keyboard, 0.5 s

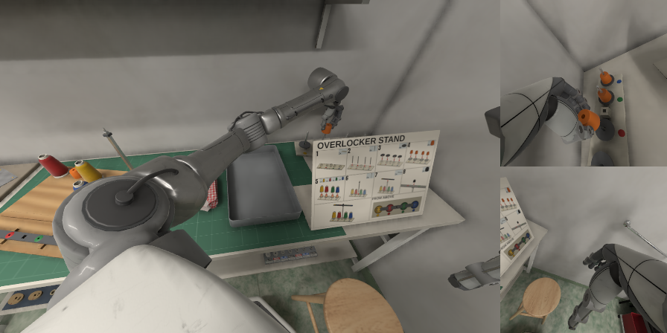R 310 231 46, 0 100 0, 99 0 -10, 104, tips 9 -10 133, 25 112 135, 7 113 135, -11 113 131. L 358 405 679, 0 100 0, -88 0 -48, 29, tips 14 -25 134, 26 -71 135, 7 -70 135, -11 -46 60. Base. Camera 552, 0 70 71, 100 0 0

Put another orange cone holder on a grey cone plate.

L> d1 f11 w1 x15
